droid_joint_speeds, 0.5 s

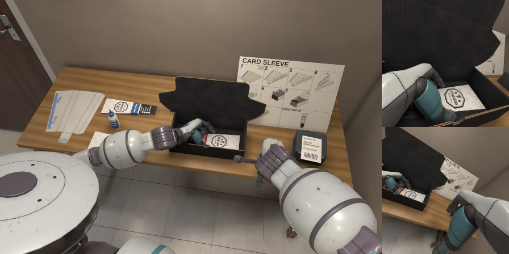R joints 16 115 6 133 66 -46 66, 593 -356 207, 0 0 -100, 100 0 0, 71, tips 22 -5 153, 21 118 155, 9 54 93. L joints 67 26 -55 109 16 -59 93, 745 -111 21, 16 -69 -71, -97 -23 0, 47, tips 24 -12 153, 22 -103 155, 9 -56 79. Torso joints 402. Base. Camera 73 -336 1082, 53 25 -81, 39 -92 -3

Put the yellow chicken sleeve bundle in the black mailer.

[0.56, -0.15, -0.58, 0.11, 0.26, 0.44, -0.38, 0.48, 0.000, 0.010, 0.002, 0.000, -0.010, 0.000, 0.000, -0.001, -0.002, 0.12, 0.03, 0.07, 0.17, 0.14, -0.22, 0.01, 0.52, -0.003, 0.016, 0.000, -0.001, -0.017, 0.000, 0.000, 0.001, 0.013, 0.000, 0.000, 0.000, 0.000]
